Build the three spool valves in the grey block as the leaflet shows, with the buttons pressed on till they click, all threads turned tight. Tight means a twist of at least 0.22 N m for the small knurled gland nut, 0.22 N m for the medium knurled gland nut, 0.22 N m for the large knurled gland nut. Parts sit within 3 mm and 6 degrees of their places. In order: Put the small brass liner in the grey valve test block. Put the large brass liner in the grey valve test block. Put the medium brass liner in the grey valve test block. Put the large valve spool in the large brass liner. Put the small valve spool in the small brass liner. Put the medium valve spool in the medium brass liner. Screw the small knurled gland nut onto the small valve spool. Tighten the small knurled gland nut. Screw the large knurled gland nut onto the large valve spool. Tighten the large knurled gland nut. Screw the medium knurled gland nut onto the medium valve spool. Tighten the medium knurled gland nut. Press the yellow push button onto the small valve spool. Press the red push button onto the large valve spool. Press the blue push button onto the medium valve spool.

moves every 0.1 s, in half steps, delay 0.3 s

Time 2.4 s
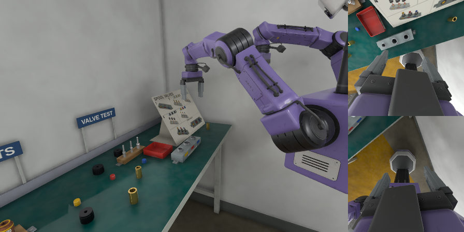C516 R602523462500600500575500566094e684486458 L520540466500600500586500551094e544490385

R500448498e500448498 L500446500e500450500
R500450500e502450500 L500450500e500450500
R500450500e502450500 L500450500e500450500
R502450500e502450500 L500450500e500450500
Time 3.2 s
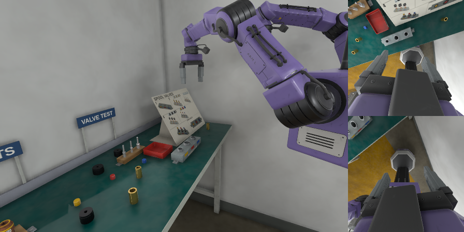C516 R602503462500600500575500566094e684468457 L520520466500600500586500551094e544472385

hold
R500496500
hold
hold
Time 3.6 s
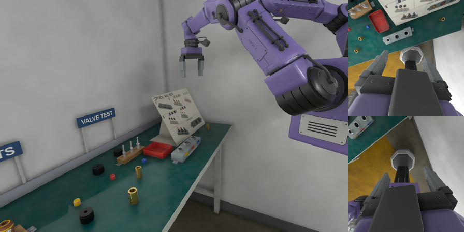C516 R602497462500600500575500566094e684459458 L520513466500600500586500551094e544463385

hold
B500500502
B500500509
B500500521
L499500498 B500500533
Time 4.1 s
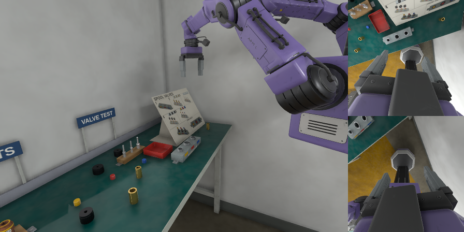C516 R602497462500600500575500566094e684459458 L520513466500600500586500551094e543462385

R495500497 B500500544
L497500495 B500500553
B500500562
L499500498 B500500569
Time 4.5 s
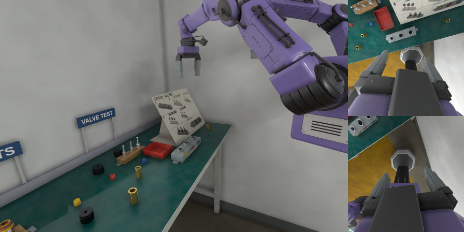C516 R596497459500600500570500571094e679458461 L514513458500600500582501557094e543462380

B500500574
B500500578
R500498498500498500500 B500500580
R500498498 L500498498 B500500580
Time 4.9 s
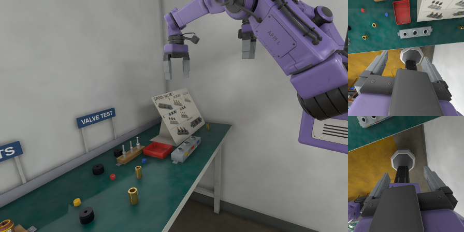C516 R580497449500600500555500583094e663458466 L500513432500600500570500571094e543462362

B500500579
B500500576
B500500571
B500500565
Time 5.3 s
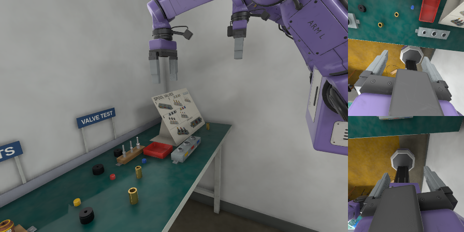C516 R563497433500600500534500594094e640458469 L490513398500600500552500586094e548462340

B500500557
L501500502 B500500548
R501500502 B500500537
L501500504 B500500526
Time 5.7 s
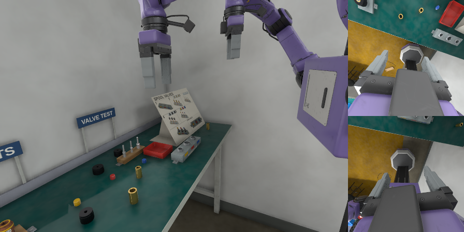C516 R553497416500600500514500599094e620458467 L488513366500600500533500594094e556462321

B500500514
R501500504500502500500 L500498506 B503500505
B513500500
B527500499
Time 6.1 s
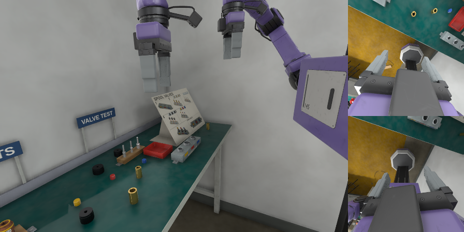C516 R549497407500600500504500600094e609458464 L489513351500600500523500597094e563462312

B542500499
B552500499
L487508501 B558500500
B559500500
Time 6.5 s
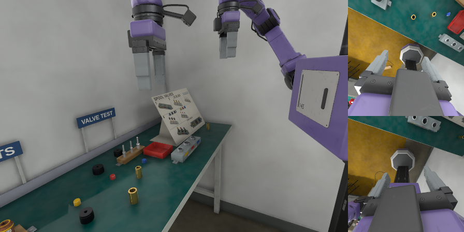C516 R543496408499600500504500600094e603458465 L484512353499600500523500597094e558462313

B556500500
B547500500
B535500500
B520500500
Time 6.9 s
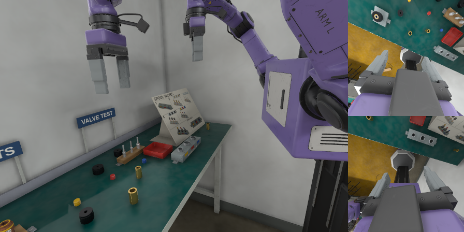C516 R517497415500600500504500600094e580458470 L458514359500600500523500597094e535462318

B507500497
B500500488
B499500474
R503498503 L503498503 B500500460
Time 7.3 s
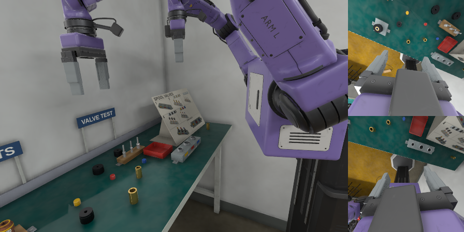C516 R504497418501600500504500600094e565458474 L444514362501600499523500597094e520462322

R496502507 L496502507 B500500448
L496502507 B500500438
L501500504 B500500430
R506498500 B500500425
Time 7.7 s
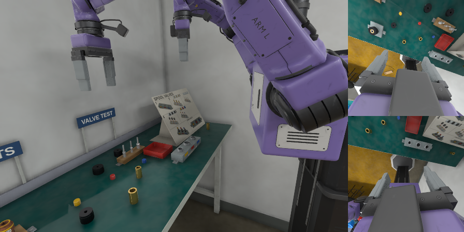C516 R509496425500600500513500599094e571458476 L445513374500600500531500595094e516462327

L504498501 B500500424
B500500425
B500500428
B500500434
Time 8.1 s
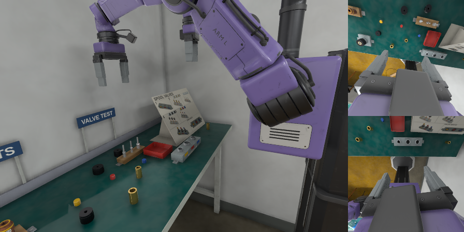C516 R520497442500600500533500594094e590458479 L447513407500600500551500586094e507462345

B500500444
B500500455
L499500496 B500500468
L497500495 B500500482
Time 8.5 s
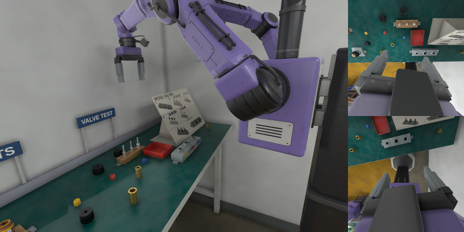C516 R534497457500600500552500586094e611458478 L455513437500600500567501574094e501463365

R497500497
R497500497 L497500495
hold
hold
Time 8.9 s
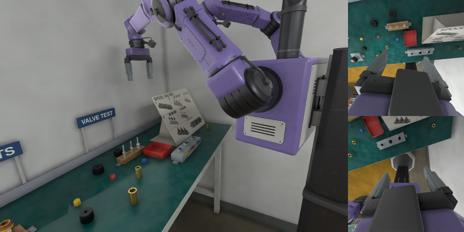C516 R540497462500600500559500581094e621458476 L460513449500600500573501568094e500462374

hold
hold
hold
hold
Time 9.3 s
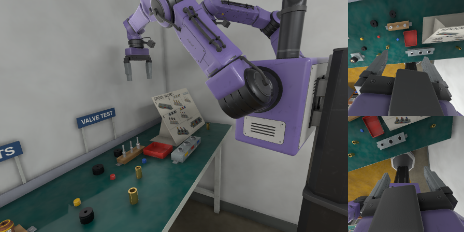C516 R540497462500600500558500581094e621458476 L460513448500600500573500568094e500462374

R502514515500502500460
R508530535500504500460
R512562557500514500460
R513586571500524500475e525532546
R515606576500534500500e526538550
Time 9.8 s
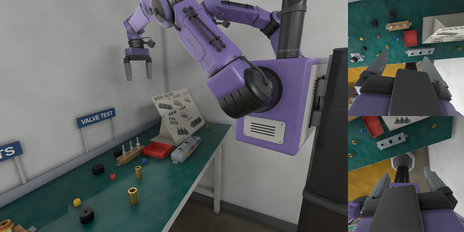C516 R540497462500600500559500581093e621459476 L459513448500600500573500569094e500462374

R515612578500540500500e525540548
R515614576500544500500e522538543
R515616576500544500500e519538540
R515616576500544500500e515538537
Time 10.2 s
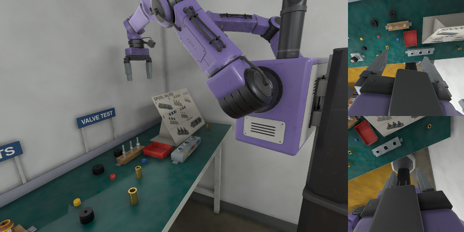C516 R542510473500600500568500573043e625463484 L460513448500600500573500568094e500462374

R515616578502544500500e511540536
R515616578502546500500e508540533
R515616576502546500500e504540532
R515616576500546500500e499540529
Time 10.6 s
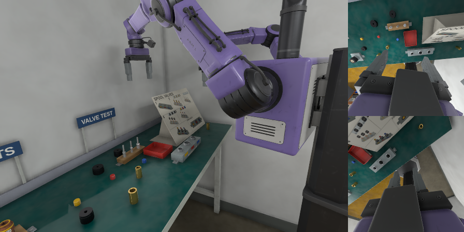C516 R544531487500600499585500553037e628470491 L460513448500600500573500569094e500462374

R514616576500544500500e495542528
R513616578502544500500e491544527
R514616576502544500500e485546527
R514612574501540502500e483546525
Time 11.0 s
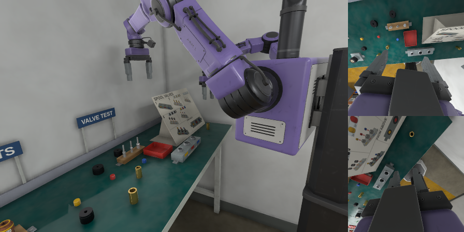C516 R547552500501600500596500527037e628477497 L460513448500600500573500568094e500462374

R514608568501534502500e481548524
R511594554502522500500e482544520
R507578539502514500500
R503554521
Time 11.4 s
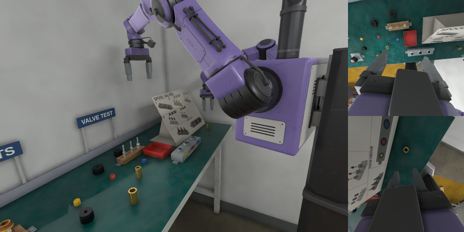C516 R549572514501600500600499501037e626486501 L460513448500600500573500568094e500462374

R500534508
R500516500
hold
hold
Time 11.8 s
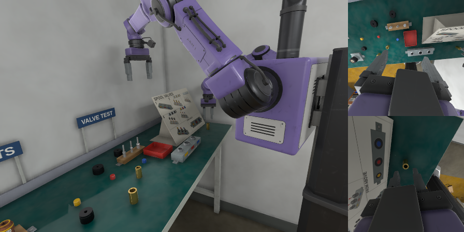C516 R551587522500600500599500490037e623492505 L460513448500600500573500568094e500462374

hold
R500510502
R499520504
R501532504
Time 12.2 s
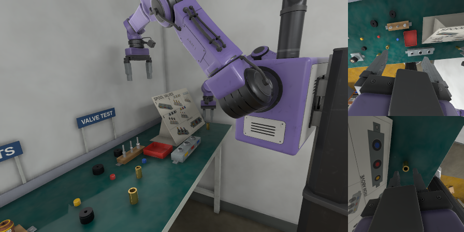C516 R551589522500600500599500490037e622493505 L460513448500600500573500568094e500462374

R501536504
R500534502
R500526500
R500514500
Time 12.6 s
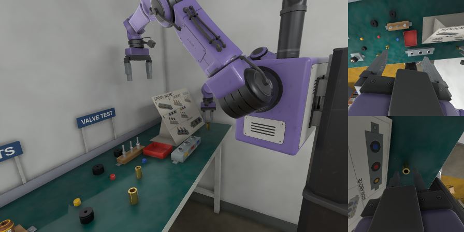C516 R551593522500600500599500490037e621494505 L460513448500600500573500569094e500462374

hold
hold
R500500500500500500472
hold
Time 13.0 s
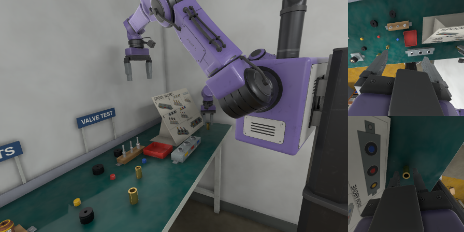C516 R551597523500600500599500490037e619497506 L460513448500600500573500568094e500462374

hold
hold
hold
hold
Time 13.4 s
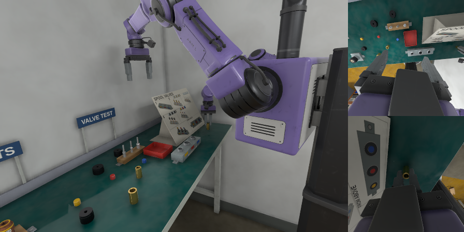C516 R551597523500600500599500490019e619497506 L460513448500600500573500568094e500462374

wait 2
R500490500
R497480495e508496500
R487466478500498500500
R475458454500494500500
R459456425500482500500
R445460401500472500500e463472482
R436466387498464500500e452476479
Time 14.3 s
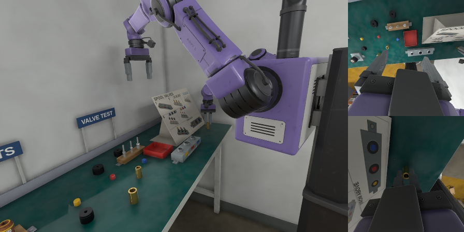C516 R550595522500600500600500490019e620496505 L460513448500600500573500568094e500462374

R433472382498460500500e443484479
R433474382498456500500e438486476
R435474382500456500500e437490473
R435474382500456500500e434490468
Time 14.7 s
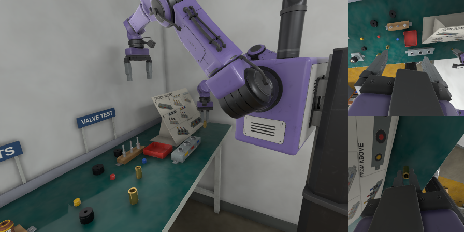C516 R542588506500600501600500504019e614491502 L460513448500600500573500569094e500462374

R435472382500456500500e433492464
R433472382500456502500e429496461
R433472382500456502500e429500457
R433474382498456501500e428502452
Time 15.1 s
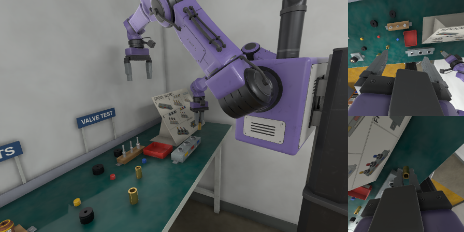C516 R530583486501600501595499530019e603488497 L460513448500600500573500568094e500462374

R435474382498456500500e427508448
R433474382498456500500e428510442
R435478382500456502500e429516438
R436492387500460502500e430522434
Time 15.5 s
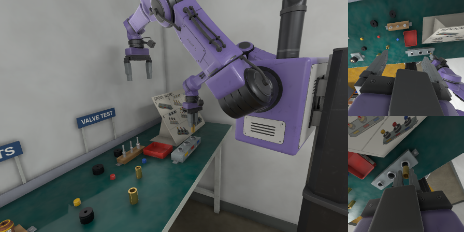C516 R519578465500600500584500555019e590488490 L460513448500600500573500569094e500462374

R443508394500468502500e434530435
R458530423500478502500e447534449
R475546454e462536470
R488544482
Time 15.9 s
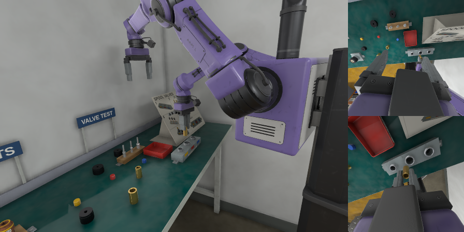C516 R507575444500600500566500575019e577490479 L460513448500600500573500569094e500462374

R497534495
R500522500500500500500
R502514500
hold
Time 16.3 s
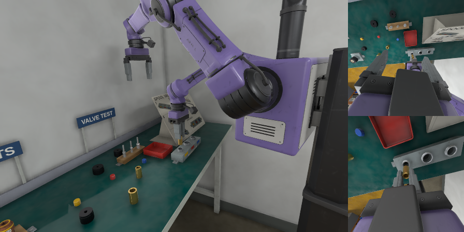C516 R501581433500600500558500581019e570496472 L459513448500600500573500568094e500462374

R500502500
hold
hold
R500502502
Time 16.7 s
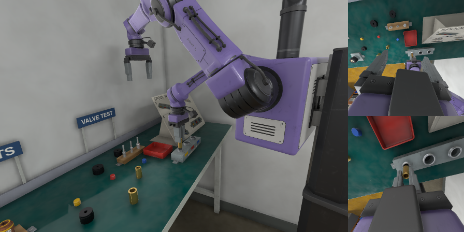C516 R501584433500600500558500581019e569498472 L460513448500600500573500568094e500462374

R501504502
R501508504
R501510502
R501512502
R500514500
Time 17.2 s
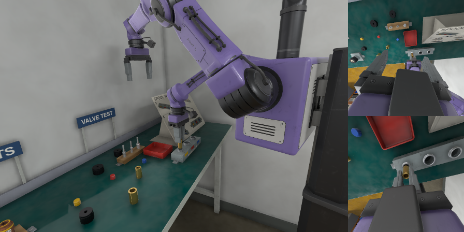C516 R501585433500600500558500581019e569498471 L460513448500600500573500569094e500462374

R500514500
R500514500
R500514500
R500512500
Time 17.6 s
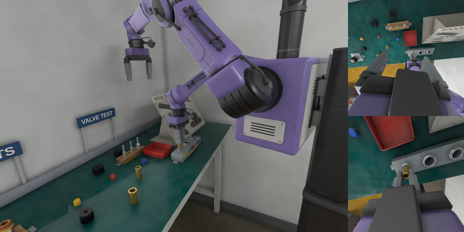C516 R501587434500600500558500581019e569499472 L460513448500600500573500569094e500462374

R500512500
R500512500
R500514500
R500514500
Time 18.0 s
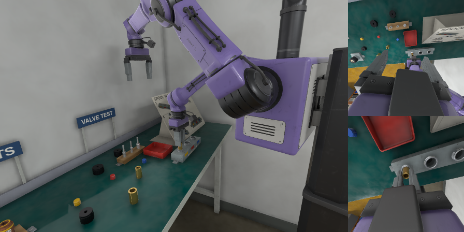C516 R501589434500600500559500581019e568500471 L460513448500600500573500568094e500462374

R500514500e499514504
R500514500
R500512500
R500508500
